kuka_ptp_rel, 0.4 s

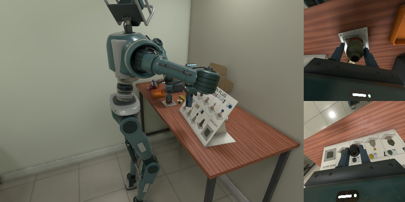R joints 78 61 -97 135 -106 82 -96, 308 -207 165, 1 0 -100, 14 99 0, 30. L joints 82 33 -122 117 -116 62 -110, 321 119 50, 0 -1 -100, 39 92 -1, 58. Torso joints 480. Base. Camera -174 -1050 674, 26 85 -46, 95 -31 -3

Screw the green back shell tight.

R: PTP_REL {A1 0.16, A2 0.05, A3 0.12, A4 0.07, A5 0.24, A6 0.13, A7 -0.03}
R: GRIP(20.7)
L: PTP_REL {A1 -6.04, A2 2.82, A3 7.13, A4 0.19, A5 -2.20, A6 5.33, A7 44.49}
SET_torso({t1 -1.3})
